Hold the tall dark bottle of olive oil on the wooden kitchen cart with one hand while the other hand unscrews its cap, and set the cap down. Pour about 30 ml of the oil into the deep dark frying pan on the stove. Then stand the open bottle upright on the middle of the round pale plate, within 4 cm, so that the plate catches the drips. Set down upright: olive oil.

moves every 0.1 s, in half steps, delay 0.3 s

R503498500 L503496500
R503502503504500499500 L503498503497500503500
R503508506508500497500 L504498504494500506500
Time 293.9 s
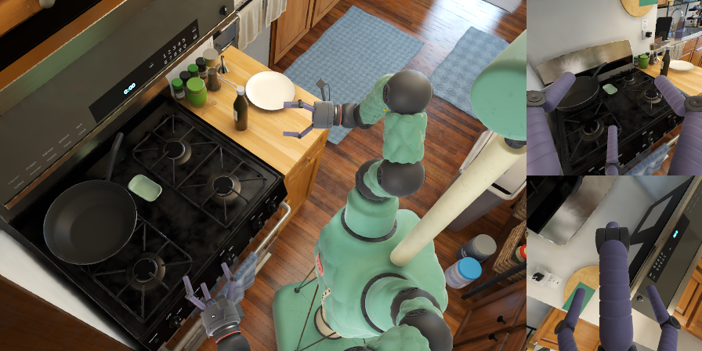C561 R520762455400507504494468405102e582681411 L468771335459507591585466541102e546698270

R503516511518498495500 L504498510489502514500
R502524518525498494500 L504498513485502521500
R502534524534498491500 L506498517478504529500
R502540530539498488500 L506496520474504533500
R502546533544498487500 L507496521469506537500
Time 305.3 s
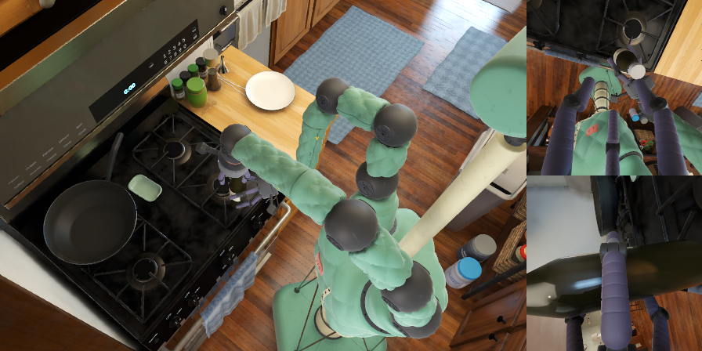C561 R483827416406523474506584554080e553727444 L484772408494599515491485598057e546688336

R503496497500498500500 L509504520487548499500
L507506518487548499500
L509506520487546499500
L507504518490544499500
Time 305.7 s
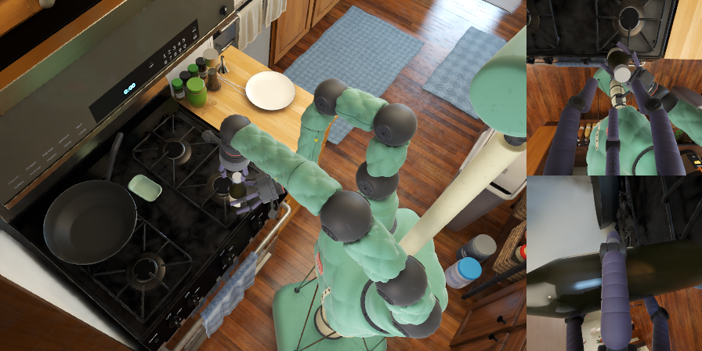C561 R483827412407523472504584554080e552727444 L485773411496600509517492598051e544691341

L509504514491538497500
L506502511494530497500
L506500506496522499500
L504500504
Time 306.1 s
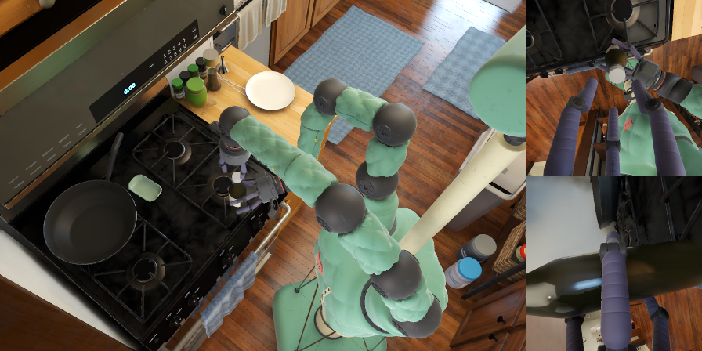C561 R483827412407523471504584554080e551727444 L486775415499600502543498590051e543695348

hold
hold
hold
hold
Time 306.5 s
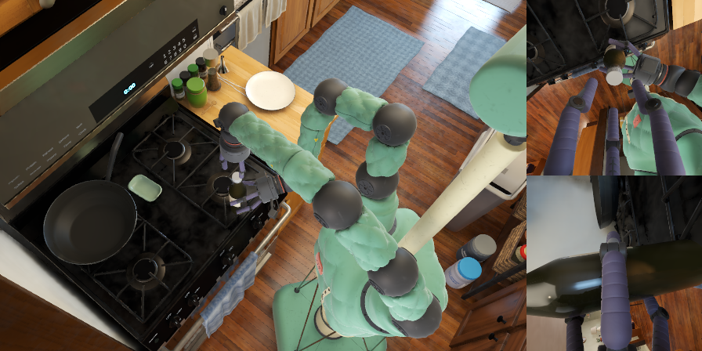C561 R483827412407523471504584554080e551727444 L486775416500600500551500586051e542697350

L504512496
L504530496
L506554494
L506568494
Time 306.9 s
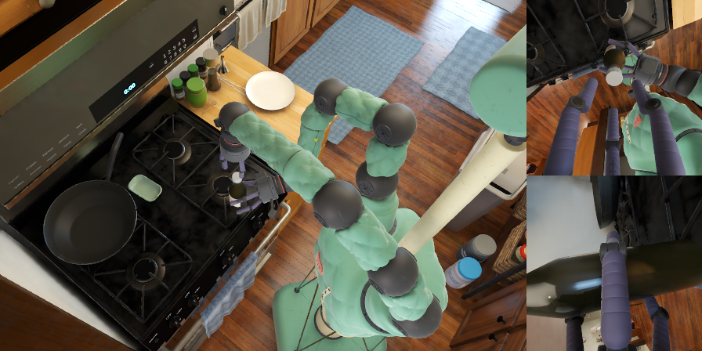C561 R483827412407523471504584554080e551727444 L486775416500600500552500586051e542697350

L504568496
L503554497500500500500
L503534497
hold
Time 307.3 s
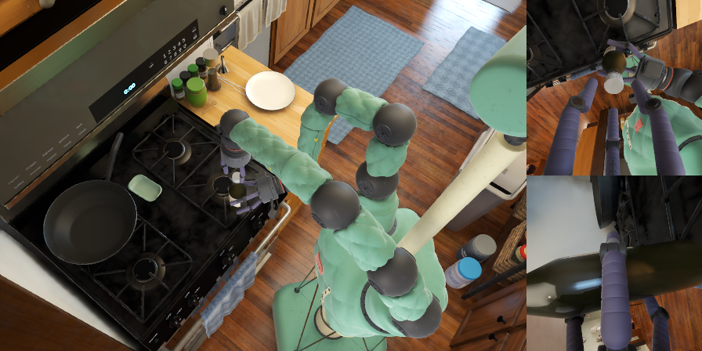C561 R483827412407523471504584554080e551727444 L486783416500600500551500586051e541698350

hold
hold
hold
L503496497500500500460
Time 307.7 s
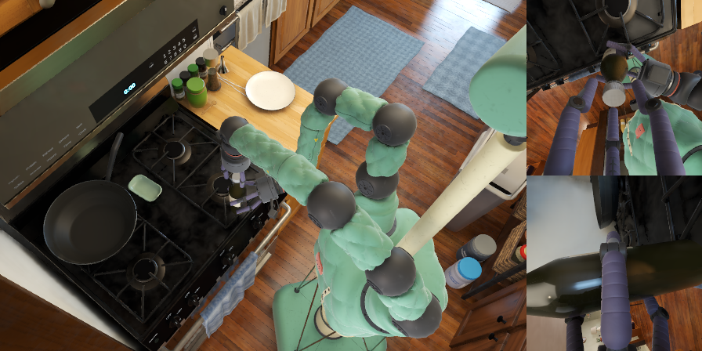C561 R483827412407523471504584554080e551727444 L486790416500600500551500586051e540701351

L503496497500500500460
L503496497500500500460
L504496499500500500460
L504496499500500500464
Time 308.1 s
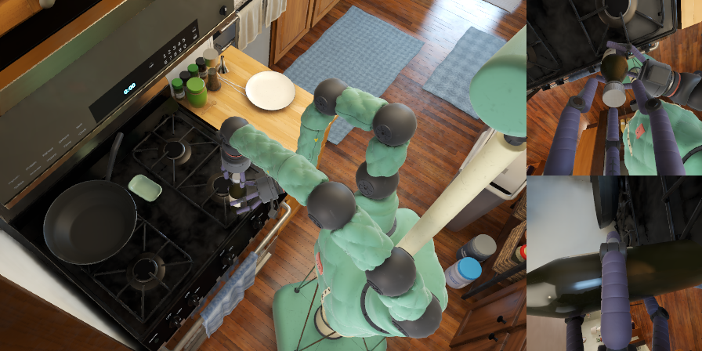C561 R483827412407523471504584554080e551727444 L486790416500600500551500586051e540701351

hold
L503496497500496500500
L503496497500478500500
L503496497500452500500
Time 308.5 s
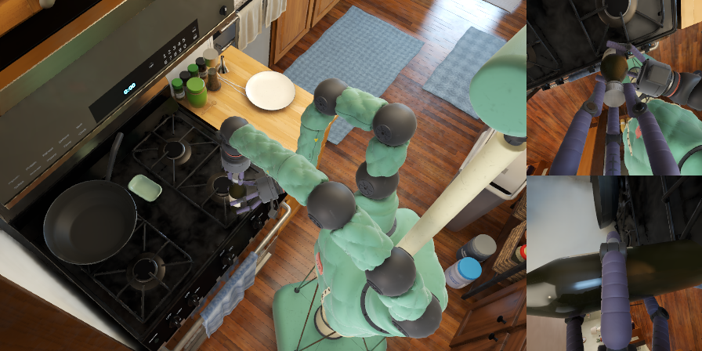C561 R483827412407523471504584554080e551727444 L486790416500600500551500586028e540701351

L503496497500414500500
R504494499500506500500 L503496497500382500500
L503496497500360500500
R503494497 L503496497499352501500
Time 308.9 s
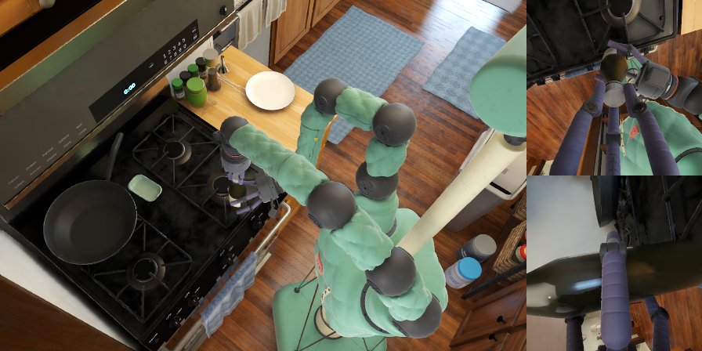C561 R483827412408523469503584554080e552727444 L486790416500600500540500592028e540701351

L503496497499350501500
L503496497499350501500
L504496499500350503500
L504496499500350503500
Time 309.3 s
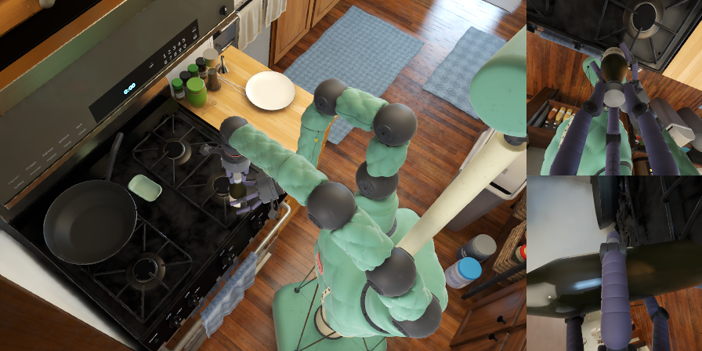C561 R483827412407523472505584554080e551727443 L486789416501600500460501592028e540701351

L503496497499350501500
R504496499 L503496497500350500500
L503496497500348500500
L503496497499348501500
